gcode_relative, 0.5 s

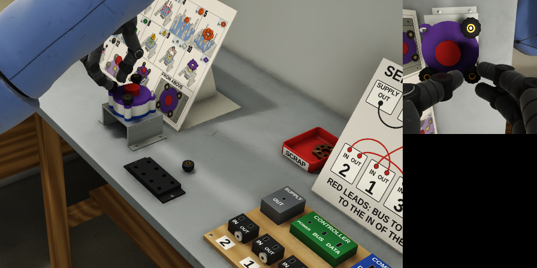R 594 12 134, 0 0 -100, -98 21 0, 16, tips 0 -20 177, 15 18 178, -15 18 178. Camera -159 -977 832, 60 57 -56, 71 -70 5

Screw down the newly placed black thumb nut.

G91 G1 X-1.6 Y2.5 Z0.9 A-0.4 B-0.1 C51.4 S15.5
